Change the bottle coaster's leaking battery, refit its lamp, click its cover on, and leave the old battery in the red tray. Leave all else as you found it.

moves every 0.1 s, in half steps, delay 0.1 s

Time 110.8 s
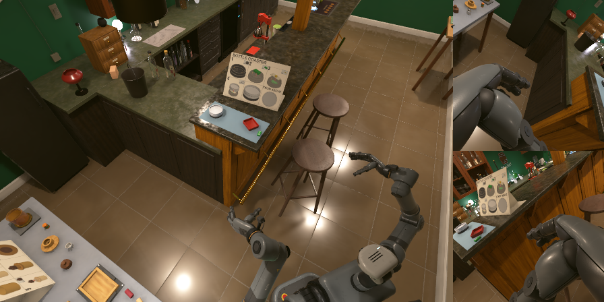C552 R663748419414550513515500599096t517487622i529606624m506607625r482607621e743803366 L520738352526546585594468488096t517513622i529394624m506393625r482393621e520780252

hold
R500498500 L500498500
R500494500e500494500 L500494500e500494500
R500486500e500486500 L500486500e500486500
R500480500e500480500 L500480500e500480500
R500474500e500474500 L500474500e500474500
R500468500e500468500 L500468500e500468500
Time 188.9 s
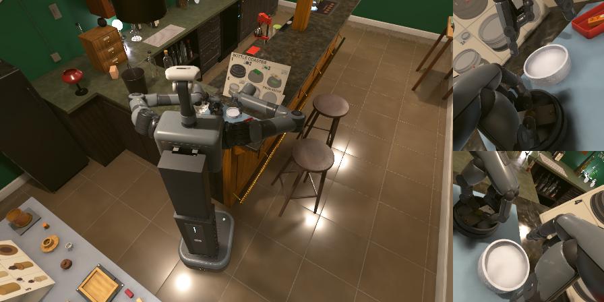C552 R519764546500600500456500590069t517489622i529604624m506544575r487540567e585707454 L485778549511599490416504446004t517469608i525444610m506455565r487458558e377719505

Ri500502499m500529543
Rt500499500i500503499m500552543
Rm500552526
Rm500537507
Rm500518500
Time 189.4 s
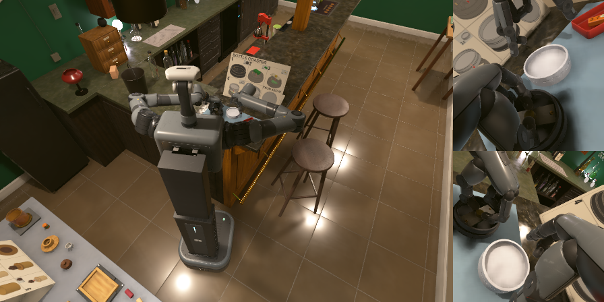C552 R518764546500600500456500590096t517487622i529605624m506595625r487540567e585707454 L485778549511599490416504446004t517469607i525444610m506455565r487458558e377719505

hold
Lt501496499i500503499
Lt500499500i500501500
Lt500501500i500499500
Lt500502500
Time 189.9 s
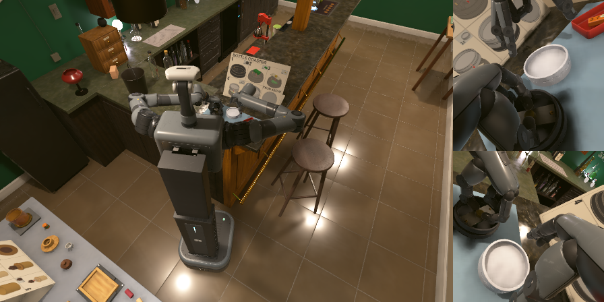C552 R518764546500600500456500590096t517487622i529606623m506607625r487540567e585707454 L485778549511599490416504446003t517469607i525443610m506455565r487458558e377719505

Lt500503500i500498499
Lt500504500i500497500
Lt500506501i501494500m500500502r500500501
L499492498i501494500m500501505r500501505
L497478497t500505501m500501507
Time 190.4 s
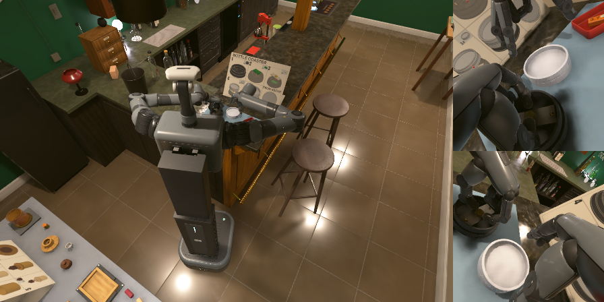C552 R519764546500600500456500590096t517487622i529606623m506607625r487540567e585707454 L485778549511599490416504446008t518472607i525440610m506455565r487458558e377719505

L494452501m500501507r500501506
R498502500500498500500 L489436502503500497500t500498500r500501505
R489516502500488500500 L473442502511502490500t500496500m500500503e459472484
R479530501500480500500 L454458503519502482500t500496500e433484461
R477534503500478500500 L439472504523502475500e423496444
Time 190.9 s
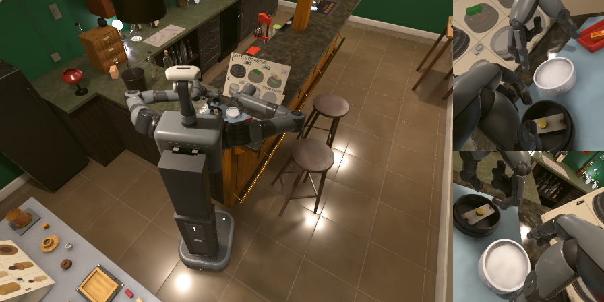C552 R518766547500600500452500588096t517487622i529606623m506607625r487540567e585708454 L482766550514599493416509447012t518474608i526435609m506456574r487460566e372714504

R479532501500480500500 L431480504525502473500e425496436
R485528501500488500500 L429484503525502473500e430492434
R496522501 L431482504525504473500e438490433
R502522499 L433482504525504475500
R502520499 L433482504525502475500
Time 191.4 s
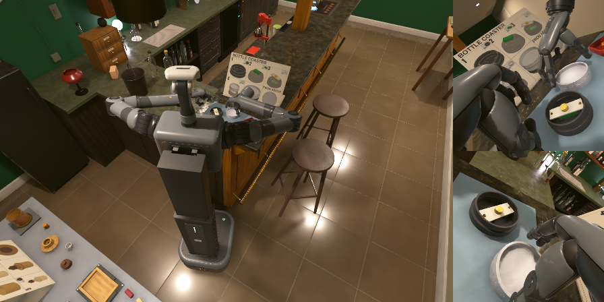C552 R513774547500600500441500580096t517487622i529606623m506607625r487540567e583711457 L465760552537592515421540454010t518472608i526435609m506456575r487460566e353712487

R500514500 L433484504525502473500
L433486504525502473500
L439486506524502477500
L449488506519502480500
L470494505512502486500
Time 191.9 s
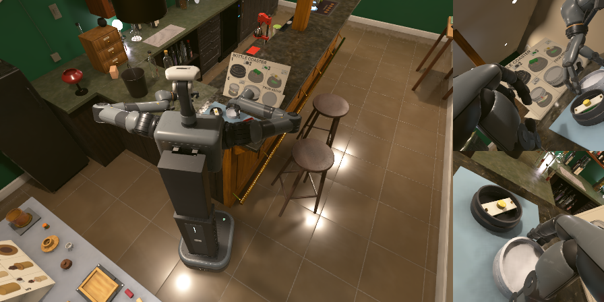C552 R513777547500600500441500581096t517487622i529606623m506607625r487540567e582713457 L449754553557575533432566467009t518472608i526435609m506456575r487460566e343709472

hold
hold
hold
hold
hold
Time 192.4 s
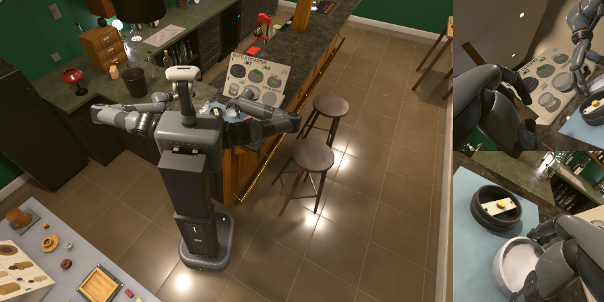C552 R514777547500600500441500581096t517487622i529606623m506607625r487540567e582713457 L445753554561570537436571471009t518472608i526435609m506456575r487460566e342709470

R499498498
R498498500
hold
hold
hold
Rt500502501i500498501m500497500
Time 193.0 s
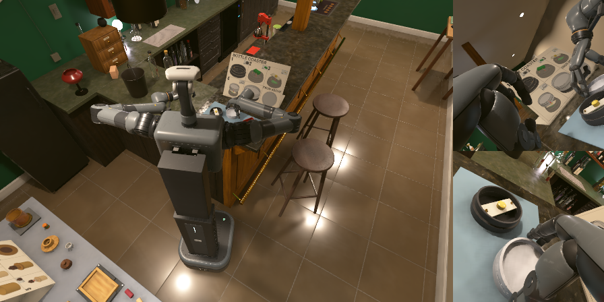C552 R513776547500600500441500581096t517487622i529606623m506607625r487540567e582713458 L445753554561570537436571471009t518472608i526435609m506456575r487460566e342709470

Rt500504501i500495501m500495499
Rt500505502m500495500
Rt500507501i500495500m500495500
Ri499494500m500494500
Ri499494500
Rt500508502i500496501m500497501
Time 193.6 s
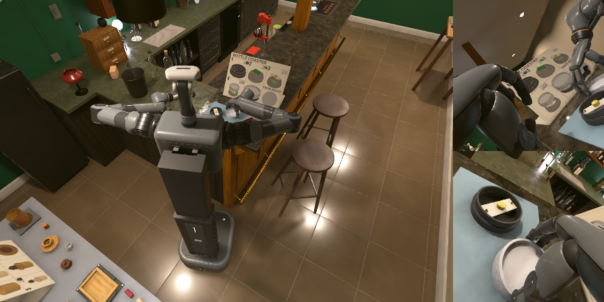C552 R513776547500600500441500581089t517494623i528598624m506600624r487540567e582713458 L445753554561570537436571471009t518472608i526435609m506456575r487460566e342709470

R500496498t501527503i499490502m500490501r500500497
R500484498t502544500i499482502m500482500
R498464500t502546498i498478502m500478499r500500497
R496438501500498500500t502544497i498476501m500476498r500500497
R485424501499496498500r500500497
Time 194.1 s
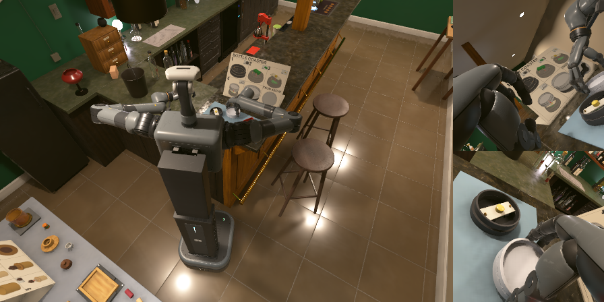C552 R513771547500600500441500581085t516498624i528598625m506600625r487540564e583710457 L445753554561570537436571471009t518472608i526435609m506456575r487460566e342709470

R452446503497484495500t504543497r500500497
R416478506494472492500t504544497r500500497 L498500500
R397498508490464491500e445508583
R395504509490464491500m500477499r500501497e437504583
R412504507494472492500
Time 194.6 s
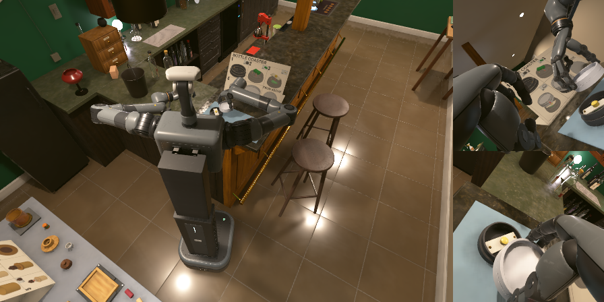C552 R498762548505600496427506568085t516497624i528597625m506600625r487540559e576709469 L445753554561570537436571471009t518472608i526435609m506456575r487460566e342709470

R436502503495480495500
R466500498499488498500t505544498r500501499
hold
hold
hold
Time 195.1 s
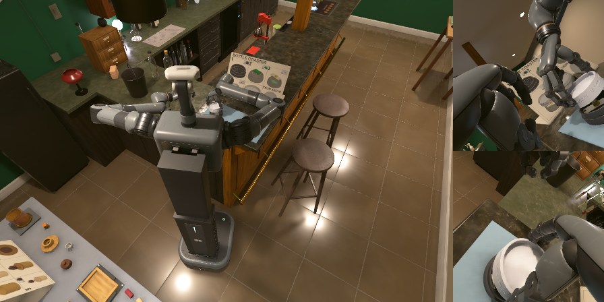C552 R483763549511599493417513555085t516497624i528597625m506600625r487542557e566710480 L445753554561570537436571471009t518472608i526435609m506456575r487460566e342709470

hold
hold
R496514501502500500500
R493526502
R496526501502500500500
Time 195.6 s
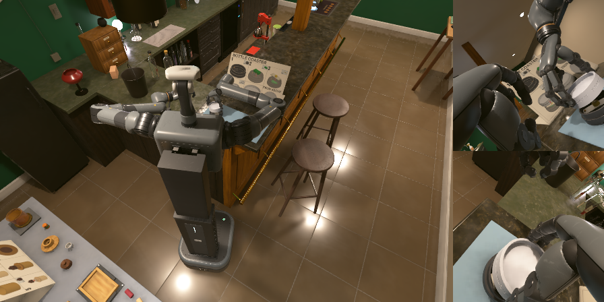C552 R483765549510599494417512555085t517497624i528597625m506600625r487542557e566711480 L445753554561570537436571471009t518472608i526435609m506456575r487460566e342708470

R498518501
R500510500
R502506499
R505502495
R508500494501500502500
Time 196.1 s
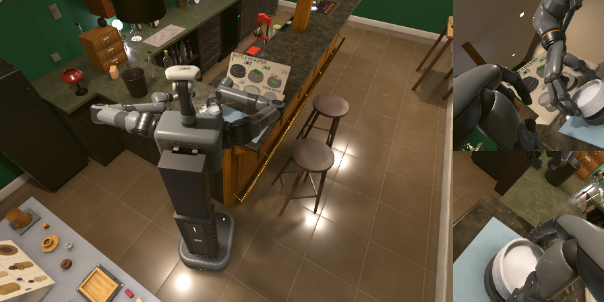C552 R483769549510599495417511555085t517497624i528597625m506600625r487542557e566713480 L445753554561570537436571471009t518472608i526435609m506456575r487460566e342708470

R507500496503500505500
R505504495506500510500
R505504497507500512500
R505504497508500510500
R502506499506500508500
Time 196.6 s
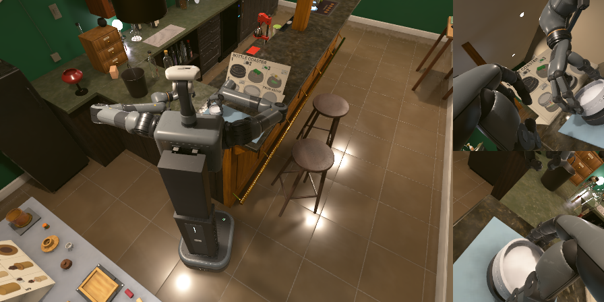C552 R484769548503600499417503555085t517497624i528597625m506600625r487542557e570715475 L445753554561570537436571471009t518472608i526435609m506456575r487460566e342708470

R502510499503500505500
R500510500
R500510500500500502500
R500508500
hold
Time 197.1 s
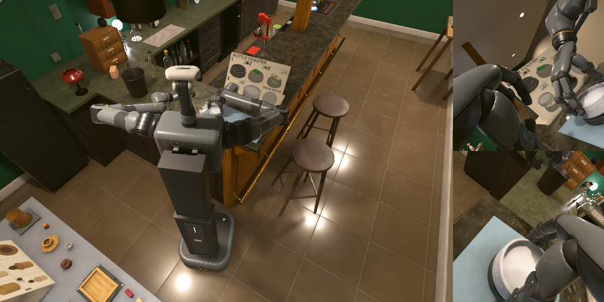C552 R484772548499600501417499555085t517497624i528597625m506600625r487542557e570716474 L445753554561570537436571471009t518472608i526435609m506456575r487460566e342708470

hold
hold
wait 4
R502506500
R502512500
R502516499
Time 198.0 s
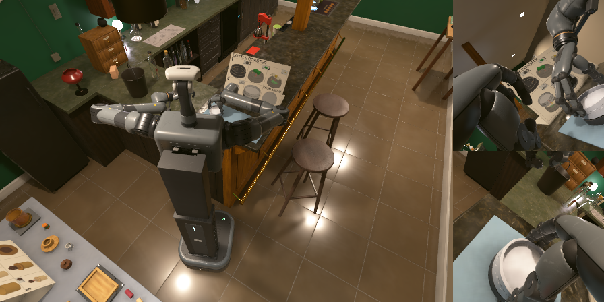C552 R484772548499600502417499555085t517497624i528597625m506600625r487542557e570717474 L445753554561570537436571471009t518472608i526435609m506456575r487460566e342708470

R502520499
R502526500
R502530500
R502530499t502545497m500478499r500501500
hold
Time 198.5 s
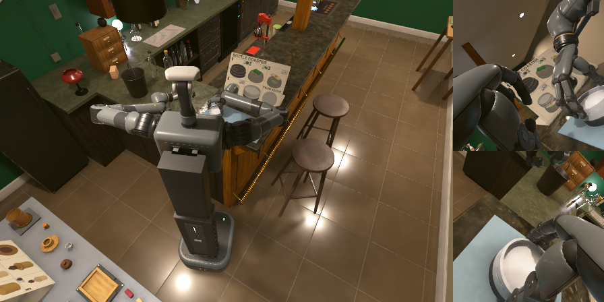C552 R484773548499600503417498555085t517497624i528597625m506599624r487542557e570717474 L445753553561570537436571471009t518472608i526435609m506456575r487460566e342709470

R504524501
R504520501
R504512501
R504504501
R502498500
R502492500
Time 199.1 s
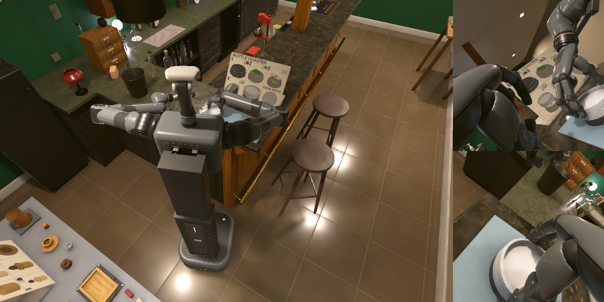C552 R484773548499600502417499555085t516497624i528597625m506599625r486543557e570717474 L445753554561570537436571471009t518472608i526435609m506456575r487460566e342709470

R502488500
R500486498
hold
hold
hold
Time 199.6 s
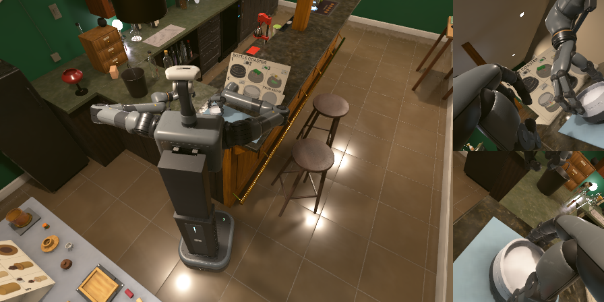C552 R484771548499600501417499555085t516497624i528597625m506600625r486543557e571716474 L445753554561570537436571471009t518472608i526435609m506456575r487460566e342708470

hold
R500502500
R500506500
R500508500
R500508500
hold
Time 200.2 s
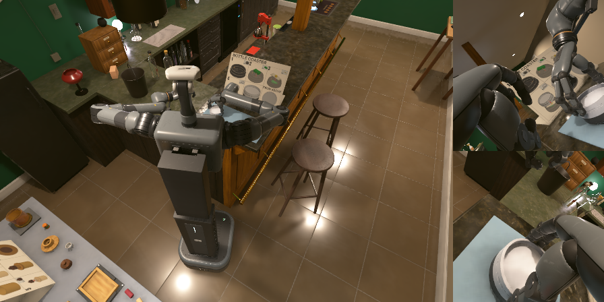C552 R484772548499600501417499555085t516497624i528597625m506600625r486543557e570717474 L445753554561570537436571471009t518472608i526435609m506456575r487460566e342708470

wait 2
Rt503534500i499483502m500483500
Rt501511501i500494501m500494500
Rt500499500i500501500m500501500
Rt500499500i500501500m500501500
Rt500499500i500502500m500502500
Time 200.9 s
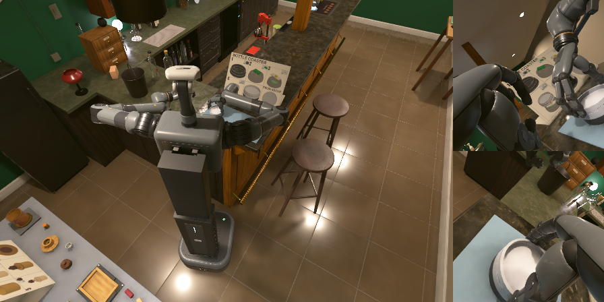C552 R484772548499600501417499555089t515494623i528599624m506601625r486543557e570717474 L445753554561570537436571471009t518472608i526435609m506456575r487460566e342708470

R500496498t500499500i500502500m500502500
R500482500t500496499i501505499m500505500r500499501
R500464500t501494499i501505499r500499505
R502444499i500505499r500497507e507466504
R507436496502500500500r500498507
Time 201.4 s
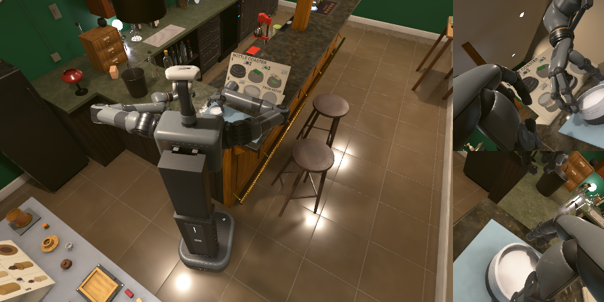C552 R484767548499600501417499555096t516489622i529605623m506606625r487542560e571715474 L445753554561570537436571471009t518472608i526435609m506456575r487460566e342708470

R526446494510502509500t501499500r500499505
R546464490516506518500
R561480486521508524500
R569490486524508527500r500500501
R571496486524506528500
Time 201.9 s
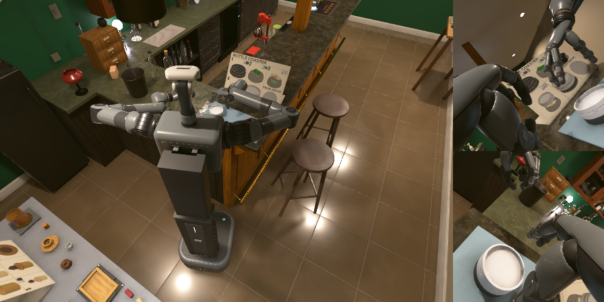C552 R494756547486598515421480557096t517487622i529607623m506607625r487540566e580710463 L445753554561570537436571471009t518472608i526435609m506456575r487460566e342708470

R567498485524506528500
R565498487524506527500
R565498487524508527500
R564498489522508526500e514512427
R562500488521506526500e501566428
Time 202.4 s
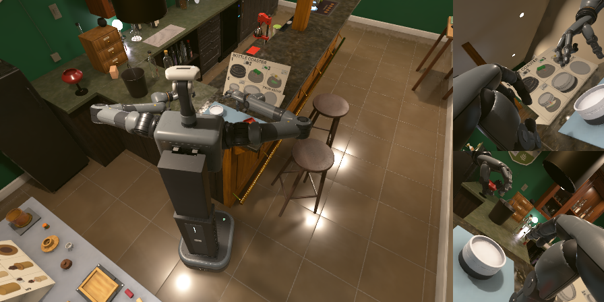C552 R512754544465585539433448554096t517487622i529607623m506607625r487540567e589705441 L445753554561570537436571471009t518472608i526435609m506456575r487460566e342708470

R558498489521506524500e490600423
R556496491521506522500e476610428
R541498493513504515500e478576454
R517500498
hold
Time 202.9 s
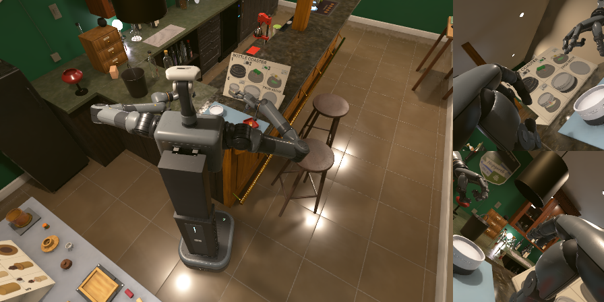C552 R525753542453571553447429547096t517487622i529607623m506607625r487540567e586726422 L445753554561570537436571471009t518472608i526435609m506456575r487460566e342708470

hold
R498500500500500500500
R500500498
hold
hold
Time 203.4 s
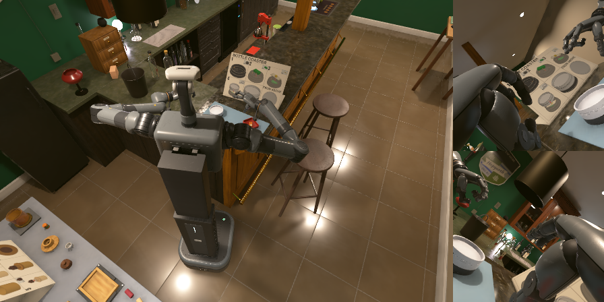C552 R525753542453571553447429547096t517487622i529607623m506607625r487540567e586726422 L445753554561570537436571471009t518472608i526435609m506456575r487460566e342709470

hold
hold
hold
hold
hold
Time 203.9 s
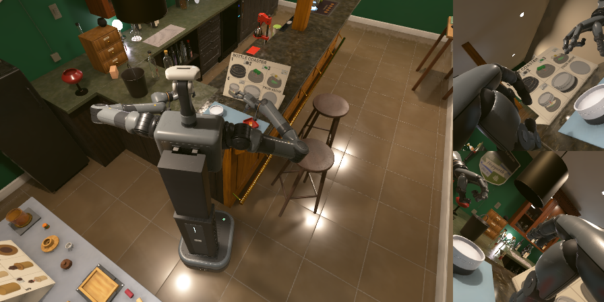C552 R524753542453571553447430547096t517487622i529607623m506607625r487540567e586726422 L445753554561570537436571471009t518472608i526435609m506456575r487460566e342709470

hold
hold
hold
hold
hold
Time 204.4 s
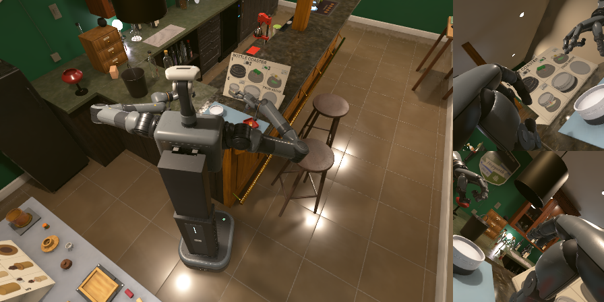C552 R524753542453571553447430547096t517487622i529607623m506607625r487540567e586726422 L445753554561570537436571471009t518472608i526435609m506456575r487460566e342709470

done
